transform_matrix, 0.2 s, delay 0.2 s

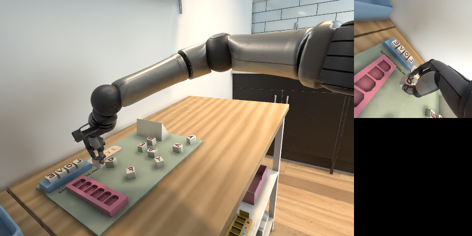R 543 -447 67, 0 0 -100, 66 -75 -1, 14, tips 13 21 104, 13 58 105, 5 36 54, -8 35 48. Base. Camera 381 78 354, -13 -92 -36, -98 17 -10
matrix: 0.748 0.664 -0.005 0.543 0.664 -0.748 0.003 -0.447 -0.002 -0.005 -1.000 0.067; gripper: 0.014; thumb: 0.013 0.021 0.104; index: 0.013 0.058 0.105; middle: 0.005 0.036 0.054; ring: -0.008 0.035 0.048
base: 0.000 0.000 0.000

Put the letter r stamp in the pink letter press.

matrix: 0.082 0.997 0.000 0.530 0.997 -0.082 0.002 -0.394 0.002 0.000 -1.000 0.072; gripper: 0.000; thumb: 0.014 0.035 0.100; index: 0.015 0.045 0.102; middle: 0.005 0.038 0.053
